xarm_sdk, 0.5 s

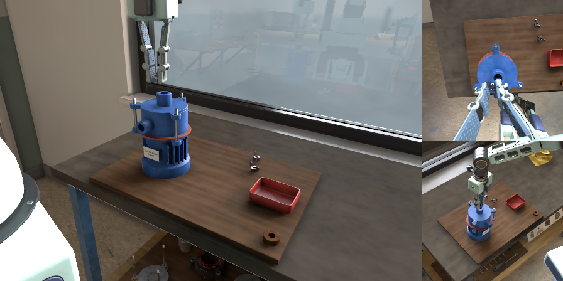R 454 317 265, 1 0 -100, 45 -89 0, 16. Base. Camera 58 -273 423, 64 64 -42, 72 -69 4
arm.set_servo_cartesian([454.5, 316.7, 264.8, 179.8, -0.6, 26.9])
arm.set_gripper_position(96)
base.move(0.0, 0.0, 0.0)

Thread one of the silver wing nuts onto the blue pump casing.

arm.set_servo_cartesian([413.8, 357.8, 257.4, 179.6, -0.3, 66.1])
arm.set_gripper_position(49)
base.move(0.1, 0.0, 0.0)
